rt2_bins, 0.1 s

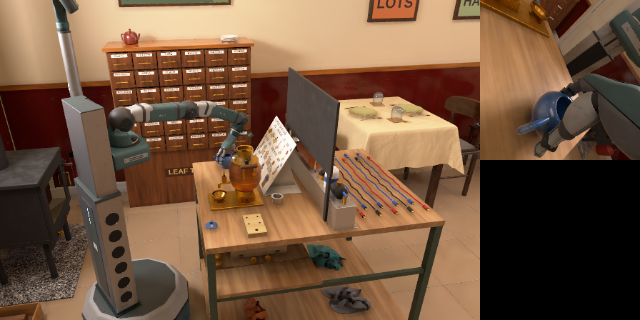R 621 -26 51, -2 10 -99, -99 -11 0, 96, tips 15 -11 123, 21 102 125, 4 105 125. Base. Camera -555 -1583 974, 57 70 -43, 77 -64 -1

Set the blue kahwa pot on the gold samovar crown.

0 128 128 128 128 128 128 0 128 130 128 128 128 128 128 126 128 128 128 128
